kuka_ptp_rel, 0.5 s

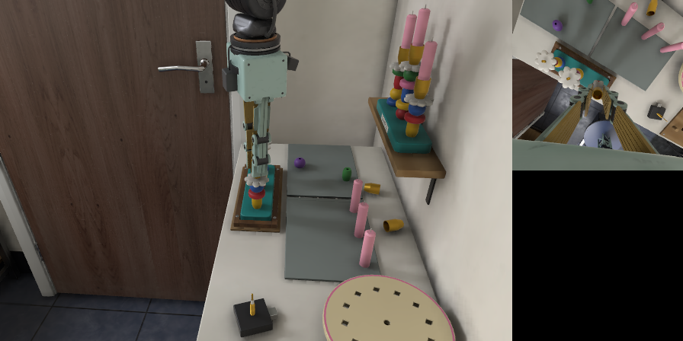R joints -37 43 102 0 34 -165, 651 475 148, 0 0 -100, 38 -92 0, 25. Torso joints 158. Base. Camera 711 -254 599, -7 84 -54, 100 8 -1

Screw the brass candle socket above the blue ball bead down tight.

PTP_REL {A1 0.04, A2 -0.01, A3 0.03, A4 0.06, A5 0.00, A6 21.41}
GRIP(0.0)
